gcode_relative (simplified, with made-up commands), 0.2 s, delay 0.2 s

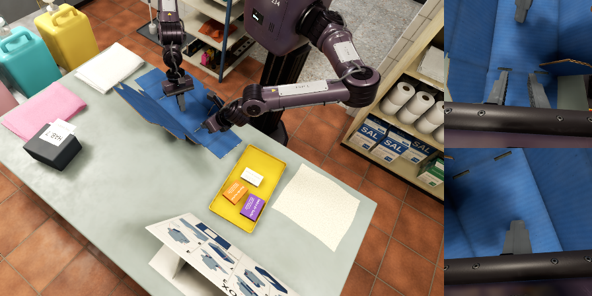R 527 11 877, 8 38 -92, 98 -20 1, 0. L 507 148 913, 8 -58 -81, -99 -13 -1, 29. Base. Camera 915 623 1749, -39 -36 -85, -78 62 9

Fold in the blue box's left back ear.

T1 G91 G1 X-0.2 Y0.4 Z0.1
T2 G91 G1 X19.5 Y28.3 Z-3.8 A-5.0 B-1.1 C7.3 S0.0
